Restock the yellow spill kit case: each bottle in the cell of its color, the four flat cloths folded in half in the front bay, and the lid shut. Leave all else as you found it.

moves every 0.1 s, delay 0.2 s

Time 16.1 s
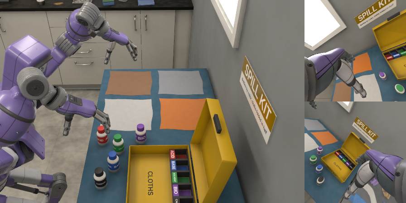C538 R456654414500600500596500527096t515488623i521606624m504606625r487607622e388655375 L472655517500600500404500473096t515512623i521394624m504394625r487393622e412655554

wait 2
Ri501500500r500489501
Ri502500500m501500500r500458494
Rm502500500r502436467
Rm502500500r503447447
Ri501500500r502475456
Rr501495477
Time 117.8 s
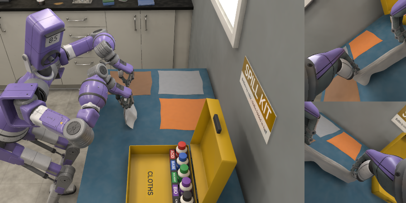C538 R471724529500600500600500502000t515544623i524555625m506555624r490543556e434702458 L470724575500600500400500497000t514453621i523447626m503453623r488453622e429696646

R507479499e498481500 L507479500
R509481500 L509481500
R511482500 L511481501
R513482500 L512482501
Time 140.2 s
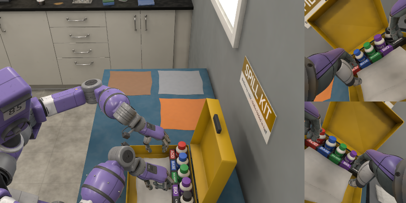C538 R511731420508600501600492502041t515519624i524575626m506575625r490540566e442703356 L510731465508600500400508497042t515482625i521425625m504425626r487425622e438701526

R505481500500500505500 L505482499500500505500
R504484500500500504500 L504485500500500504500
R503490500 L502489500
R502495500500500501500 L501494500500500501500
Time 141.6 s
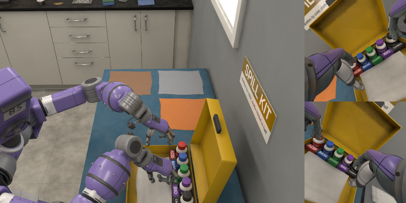C538 R513721420500600500600500503041t515519624i524575626m506575625r490540566e444696361 L512721465500600500400500498084t515503626i523402626m505406627r489454598e440695520

Lr500501493
Lt500501500r500499495
hold
B500503500
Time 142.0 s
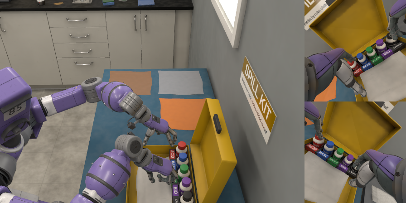C538 R513721420500600500600500503041t515519624i524575626m506575625r490540566e444696361 L512721465500600500400500498096t516512623i524399626m506394625r490461570e440695520

B501506500
B501510500
B502512500
B502515500
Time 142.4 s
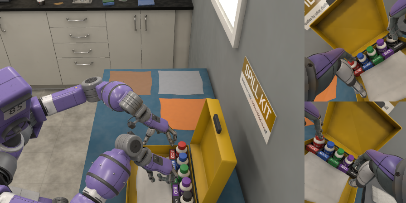C538 R513721421500600500600500503041t515519624i524575626m506575625r490540566e444696362 L512721466500600500400500498096t516512623i524399626m506394625r490460566e440695521

B503518500
B503522500
B503524500
B503527500
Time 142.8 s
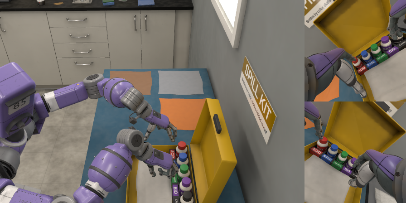C538 R514721428500600500600500503041t515519624i524575626m506575625r490540566e445696368 L512721473500600500400500498096t516512623i524399626m506394625r490460566e441695527

B504529500
B504531500
B504533500
B505535501
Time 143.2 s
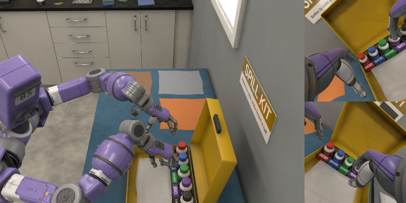C538 R515721439500600500600500503041t515519624i524575626m506575625r490540566e446696379 L514721484500600500400500498096t516512623i524399626m506394625r490460566e442695538

B505537501
R500500500 B505539500
B505540500
B505540500
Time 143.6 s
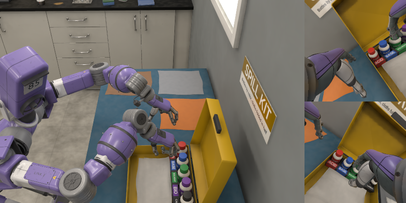C538 R517722454500600500600500503041t515519624i524575626m506575625r490540566e448696393 L515721499500600500400500497096t516512623i524399626m506394625r490460566e443695552

B506541500
B506542500
B506542500
B505542500
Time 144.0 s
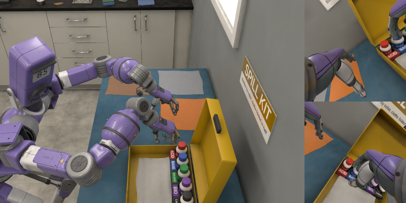C538 R518721471500600500600500503041t515519624i524575626m506575625r490540566e450696410 L517721516500600500400500497096t516512623i524399626m506394625r490460566e445695569

B505542500
B505542501
B506541501
B506539500
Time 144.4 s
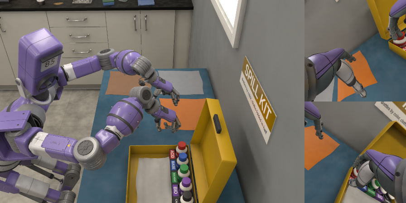C538 R520721488500600500600500503041t515519624i524575626m506575625r490540566e452696427 L519721533500600500400500497096t516512623i524399626m506394625r490460566e447695586

B505538500
B504536500
B504535500
B505533500
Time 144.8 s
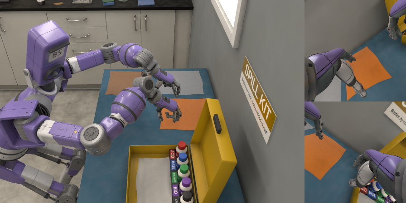C538 R522721504500600500600500503041t515519624i524575626m506575625r490540566e453696444 L521721550500600500400500497096t516512623i524399626m506394625r490460566e449695603

B505531500
B504529500
B503527500
B503524500
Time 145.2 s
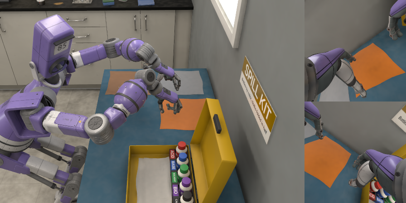C538 R524721518500600500600500503041t515519624i524575626m506575625r490540566e455696458 L522721563500600500400500497096t516512623i524399626m506394625r490460566e450695616

B503521500
B502518500
B502515501
B502511501
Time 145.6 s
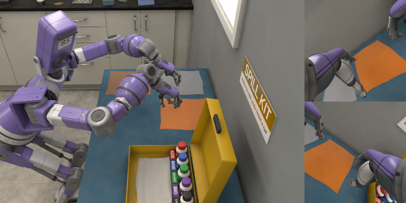C538 R524721528500600500600500503041t515519624i524575626m506575625r490540566e456696468 L523721573500600500400500497096t516512623i524399626m506394625r490460566e451695626

B501508500
B500505500
hold
hold
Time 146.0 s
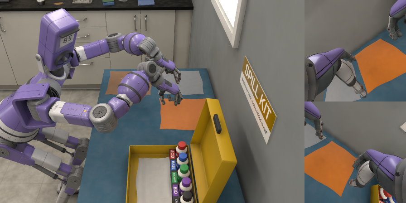C538 R525722532500600500600500503041t515519624i524575626m506575625r490540566e457696473 L524722577500600500400500497096t516512623i524399626m506394625r490460566e452695632

L501500500
hold
hold
hold
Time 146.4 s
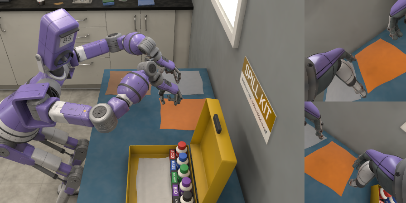C538 R525721532500600500600500503041t515519624i524575626m506575625r490540566e457696473 L524721578500600500400500497096t516512623i524399626m506394625r490460566e452695632

R503503500t500495500i500505500m500505500 L503503500t499495502i500503500m501505500
R507507500t500490500i500509500m500510500 L507507500t499489502i500508500m501511500
R511511500m500509500 L512511499t499489501i500508499m500512500
R514514499 L515514499t500488500m500512500
R517517499 L517517499500500499500t500490500i500506499m500512500
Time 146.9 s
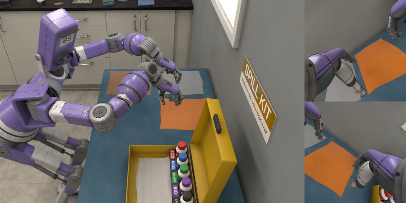C538 R526723532500600500600500503049t515515624i524579626m506579625r490540566e457696474 L525723578500600500400500497092t515508624i524403627m506399625r490460566e452696632

R519519499500500499500 L519519500t500491500m500505500
R519519499 L520519499t500495500i500506500m500505500
R519519499500501499500 L521519499t500500499i501500500m500501500
R519519499 L520519499500501499500t501492500i500504500m500506499r500500498
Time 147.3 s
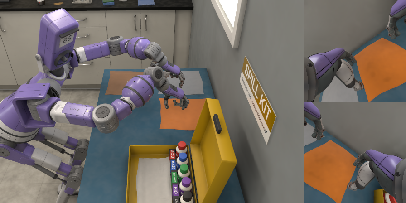C538 R533729532500600500600500503060t515509624i524584626m506584625r490540566e458699477 L532729578500600500400500497067t515494625i523412625m506413625r490460566e454698628

R520520499 L521519500t500499500i500502500m500502500r500500499
R519519500500500499500 L520518500t500490500i499506500m500505499
R518519500 L519519499500500499500t500502500i500501500m500499500r500500501
R515521499 L516520499i500499500
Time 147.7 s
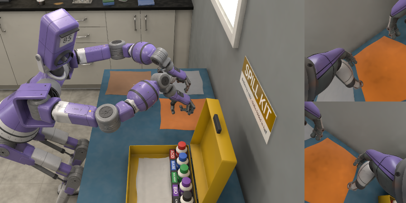C538 R541737532501600500600499502060t515509624i524584626m506585625r490540566e460703482 L540737577501600500400501498057t515489624i524415625m506417625r490460565e456702622

R512522499 L512523499t500505500
R507522500 L507523500i500499500
R503521500e500507501 L503521501
R500517500 L501517500
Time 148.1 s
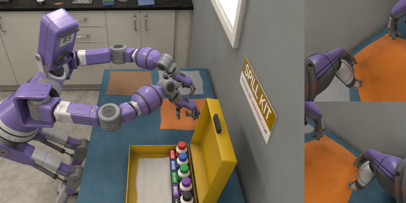C538 R547745532501600500600499502060t515509624i524584626m506585625r490540566e461707487 L547745577501600500400501498059t515490624i524416625m506416625r490460566e458705616

R500513499 L500513500
L500507499
L500503500
hold
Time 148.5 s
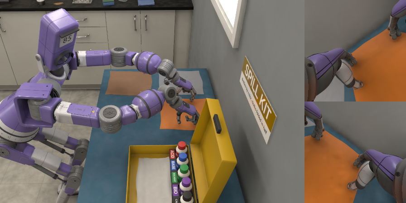C538 R548753532501600500600499502060t515509624i524584626m506585625r490540566e461710487 L548753577502600500400502498060t515491624i524416625m506416625r490460566e458709616

R499500501
hold
R500500500
hold
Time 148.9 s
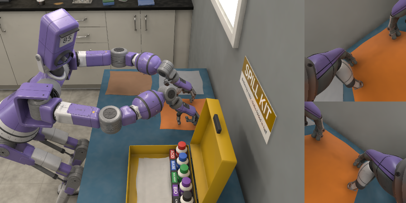C538 R548753532502600500600498502060t515509624i524584626m506585625r490540566e461710487 L548753577502600500400502498060t515491624i524416625m506416625r490460566e458709616

R500501500 L500501500
R500503500 L500503500
R500504500 L500504500
R500504500 L500504500
R500504500 L500503500
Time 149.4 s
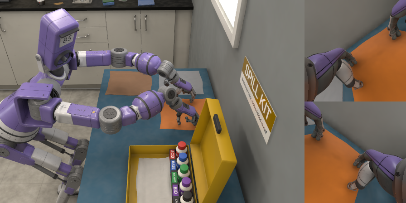C538 R548754532501600500600499502060t515509624i524584626m506585625r490540566e461710487 L548754577502600500400502498060t515491624i524416625m506416625r490460566e458710616

R500505500 L500504500
hold
Rt500503500i500498500m500497500 Lt500498500i500503500m500502500
Rt500507500 Lt500492500m500503500r500500499
Rt501515499i499494499m500493499r500500498 Lt501483498i500507499m500507499r500500497
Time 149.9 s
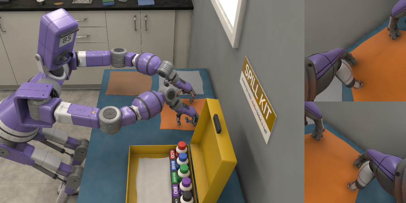C538 R548754532501600500600499502060t515509624i524584626m506585625r490540566e461711487 L548754577501600500400501498059t515490624i524416625m506416625r490460566e458710616

Rt502524497i499491499m500490498r500500497 Lt502476497i499510499m500511498
Rt502525496i499490499m500490498 Lt502476496i499510499m500510498r500500497
Rt502524496i500491499m500491499r500500497 L502504500t500504501i500499501m500498501r500500502
Rt500491502i501504501m500504502r500500503 Lt499515502i501496501r500500503
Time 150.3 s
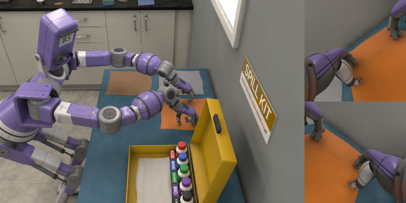C538 R547754532501600500600499502043t515519624i523576625m506576624r490541564e461711487 L547754577501600500400501498037t515477623i523424625m506425624r490460563e458710616

R500500500t499482503i501506501 L500501500t498520503i501494501m500494502
Rt499482503i501508501 L500501500t499518502i501494501
Rt499487501 Lt499515501i501496500
Rt499491500i500501500 Lt500512500i500500499
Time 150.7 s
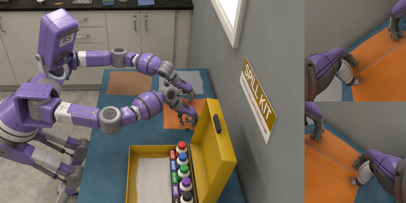C538 R548754532502600500600498502041t516522624i524578626m506577625r490540566e461711487 L548754577502600500400502498045t515481624i524422626m506421625r490460566e458710616

Rt499491500i500498500 Lt500510499i500501499
Rt500492500
Rt500493500m500501500 Lt500505500
Lt501502500
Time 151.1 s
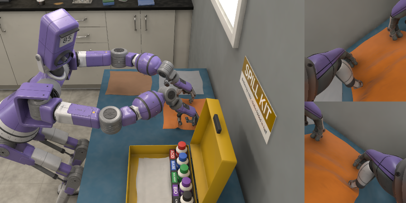C538 R548754532501600500600499502048t515516624i524580626m506578625r490541566e461711487 L548754577502600500400502498055t514490624i524421625m506421625r490460566e458710615

Lt501500500
Lt501499500
R500502500 Lt501498500
R500503500t500496501m500501500 L500503500t501497500
L500504500t501496500
R500504500 Lt501495500m500501500
R500505500 Lt501494500
Rt500496500 L501505500
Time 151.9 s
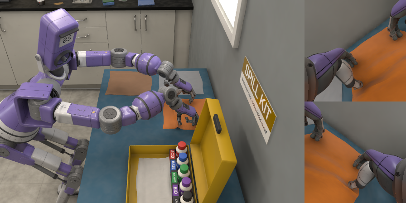C538 R548754532501600500600499502050t515514625i524579626m506579625r490541566e461711487 L548754577502600500400502498055t514490624i524421625m506420625r490460566e458710615

Lt501493500
Lt502492500
Lt502491500
Rt500496500 Lt502490500
Rt500503500i500495500m500496500 Lt502489500m500502500
Rt500504500i500494500m500495500 Lt502488500m500503500
Ri500494500 L501504500t502488500
Rt501505500i500494500m500495500 Lt502488499
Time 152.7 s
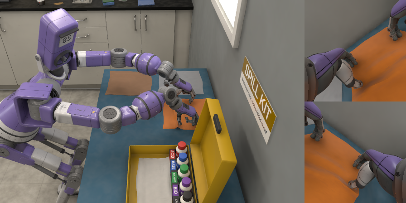C538 R547754532501600500600499502048t514515624i524576626m506578625r490541566e461711488 L548754577501600500400501498053t515489624i524421625m506420625r490460566e458710615

Ri500494500m500495500 Lt502489499
Ri500493500m500495500
Rt501505500i499493499m500495500
Rt501506500i499492499m500495500 L501505500
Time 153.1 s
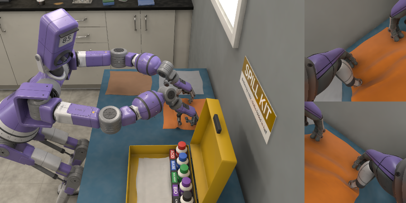C538 R547754532501600500600499502041t514515624i524571626m506572625r490541566e461711487 L547754577501600500400501498047t515484624i524421625m506422625r490460566e458710615

Rt501502500i499492499m500495500
Ri500495500m500495500 Lm500500499
Ri500496500m500495500 Lt502494499
Ri500495500m500495500 Lt502495500
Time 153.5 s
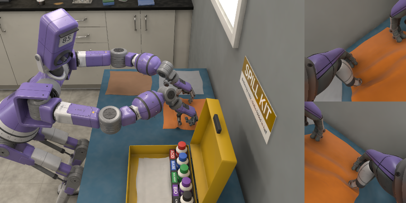C538 R547754532501600500600499502034t515516625i523563625m506566625r490541566e461711487 L547754577501600500400501498046t515483624i524421625m506422625r490460566e458710615

Ri500495500m500494500 L502505501m500499501
Ri500495500 Lt501496500
Ri500495500m500499499 Lt501496500
R500506500i500495500 Lt501496500
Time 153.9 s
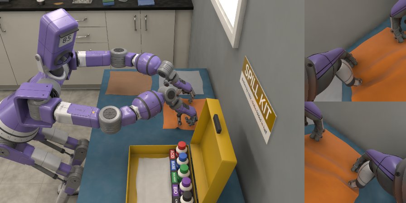C538 R548754532502600500600498502030t515515625i524557625m506563626r490541566e461711487 L547754577501600500400501498047t516483624i524421625m506422625r490460566e458710615

Rt500502500i500495500 Lt501497500m500499500
Ri500494499
Ri500493498
Rt500509500i499497499m500498500 Lt501498500m500499500
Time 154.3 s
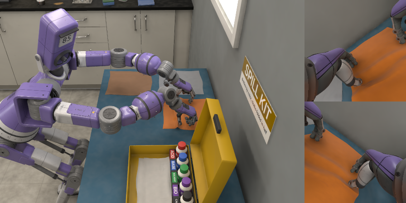C538 R547754532502600500600498502027t515516625i524553626m506562625r490541566e461711487 L547754577501600500400501498047t516483624i524421625m506422625r490460566e458710615

Rt501512499i499498499m500496499r500500497 Lt500498500
R501505499t501512499 Lt500499500m500499500
R502505499t501512498i499498499m500496499r500500497
Rt501512499i500498500r500500497
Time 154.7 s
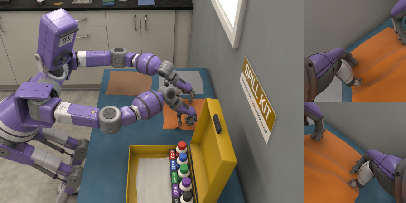C538 R547754532501600500600499502021t514518625i523548624m506560625r490541565e461711487 L547754577501600500400501498047t516483624i524421625m506421625r490460566e458710615

Rt501505500i501500501m500499501r500500503
Rm500498501 Lt500500499
Rm500497501
Rm500496500 Lt500501500
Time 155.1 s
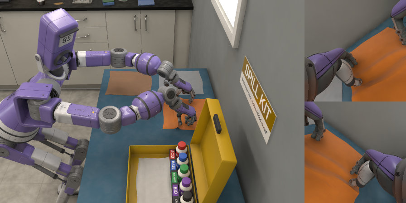C538 R547754532501600500600499502018t514519625i524547625m506557625r490540564e461711487 L547754577501600500400501498048t515483624i524421625m506421625r490460566e458710615

R502504499m500495500
Rm500495500
Rm500495500 L501505500
Rm500495500
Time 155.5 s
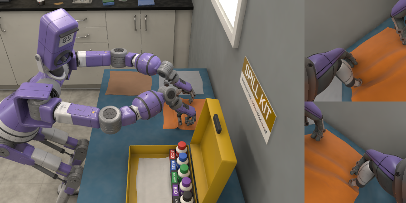C538 R547754532501600500600499502015t514519625i523545624m506552625r490541566e461711487 L548754577502600500400502498048t515484624i524421625m506421625r490460566e458710615

Rt501512499i500499500m500499499r500500499 Lt500501501
Rt501516497i499498499m500498498r500500497
R502505500t501517497 Lm500500501
Rr500500497 Lt500502500
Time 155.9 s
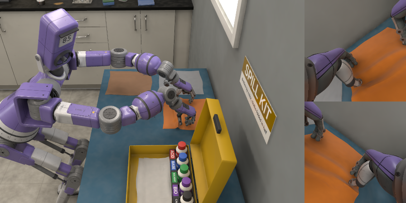C538 R547754532501600500600499502012t515519625i523545624m506548625r490541566e461711487 L548754577501600500400501498048t515484624i524421625m506421625r490460566e458710615

Rr500500497
R502504499t501508499 Lm500500499
Rr500500497 Lt500502500
Rr500500497
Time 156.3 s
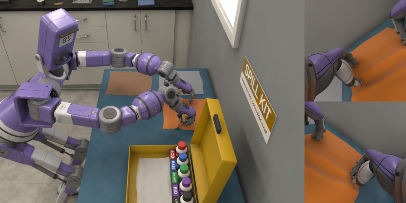C538 R547755532501600500600499502002t514529624i522543623m506547623r490541562e461711488 L548754577502600500400502498048t515484624i524421625m506421626r490460566e458710615

R502505499
Rr500501498 Lt500503500
hold
Lt500503501
Rr500501499
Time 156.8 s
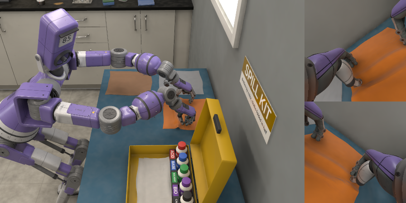C538 R547754532501600500600499502001t515529624i522543623m506547623r490542558e461711487 L548754577502600500400502498048t515484624i524421625m506421625r490460566e458710615

hold
R502504499 Lt500504500
hold
R502505499
hold
hold
R502504499 Lt500504501
hold
hold
R502505499 Lt500505500
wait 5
Lt500505500
hold
hold
Lt500506501
Rt501508498m500499500
R502501499500500499500t502514496i499497499m499496498r500500501 L500502501500500499500
R501497498500500497500t502521493i498494497m499493496 L500499501500500498500
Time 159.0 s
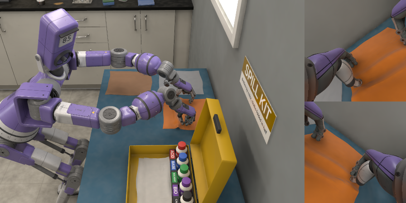C538 R547754532501600500600499502001t515529624i522543623m506547623r490542557e461711487 L548754577502600500400502498049t515485624i524421625m506421625r490460566e458710615

R500494498500500496500m499494497r500500499 L499496501500500496500t500507500
R499492499500500495500t502515495m499495498 L498494501501500496500
R499493500500501496500t501508497i499500499m499501500r499500500 L498495501500500496500t500499499
R500497500500500496500t500493501i502516503m501518503r500499505 L498497500500500496500t500496500
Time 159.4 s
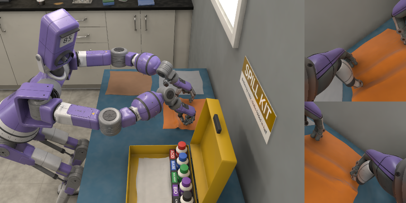C538 R547753531505600500600495502000t515537622i523544623m506544622r490542557e460711485 L548753577505600500400505498054t515490625i524421625m506421625r490460566e457710617

R500498500500500496500t500480502i503531503m501530504r500500507 L498499500500500496500t500495500
R500499499500500496500t500477503i501528502m501531503r500499505 L498498500500500496500
Ri499520500m500521501r500499505
R500500500500500499500t500492500i498510499m500510499 L499500500500500499500
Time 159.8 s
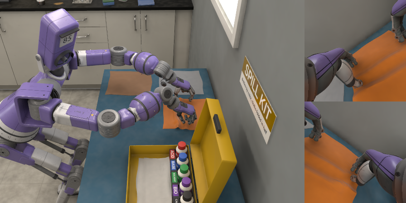C538 R547751531511599500599489502023t515527624i526564626m506564626r490542562e460711482 L547752577511599500401511498051t515487625i524421625m506421625r490460566e456710621

Rr500499503
hold
hold
hold
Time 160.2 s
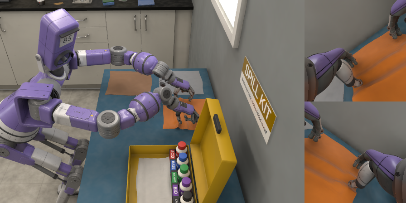C538 R547751531512599500599488502050t515515624i524579626m506579625r490540566e459712482 L547752577512599500401512498050t515486625i524421625m506421625r490460566e456710622

R499501500 L501501500
R499502500
R499503500 L500502500
R499503500 L500502500
R499503500
L500501500
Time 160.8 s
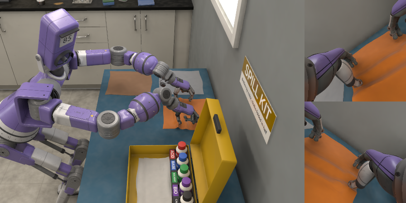C538 R547752531512599500599488502050t515514624i524579626m506579625r490540566e459712481 L547752577512599500401512498050t515486625i524421625m506421625r490460566e456710622

R500501500 L500501499
hold
hold
hold
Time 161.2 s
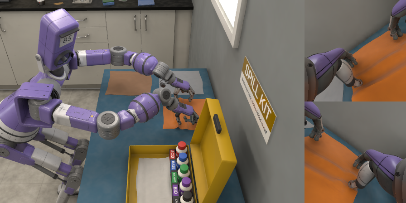C538 R547753531512599500599488502050t515514624i524579626m506579625r490540566e459712481 L547752577512599500401512498050t515486625i524421625m506421625r490460566e456711622

hold
R500501501 L500501500
R500502500 L500502500
R500503500
R500503500 L501502500
R500502500 L501502500
